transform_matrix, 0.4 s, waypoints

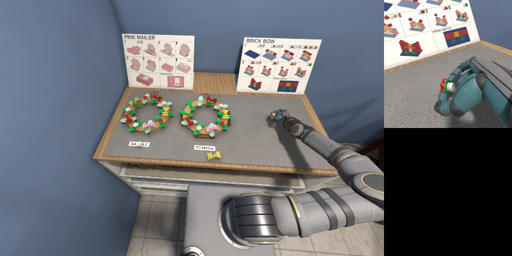R 563 -231 889, 55 57 -61, 71 -70 -1, 13, tips 14 21 91, 15 55 92, 5 38 54. Base. Camera 12 161 1503, 58 3 -81, 6 -100 0
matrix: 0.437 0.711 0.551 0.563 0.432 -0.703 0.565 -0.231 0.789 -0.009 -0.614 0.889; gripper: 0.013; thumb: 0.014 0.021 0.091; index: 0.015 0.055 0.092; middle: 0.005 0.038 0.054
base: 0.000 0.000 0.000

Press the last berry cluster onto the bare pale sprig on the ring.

matrix: 0.377 0.702 0.604 0.562 0.366 -0.712 0.599 -0.232 0.851 -0.005 -0.526 0.884; gripper: 0.009; thumb: 0.013 0.022 0.090; index: 0.015 0.052 0.091; middle: 0.005 0.037 0.055
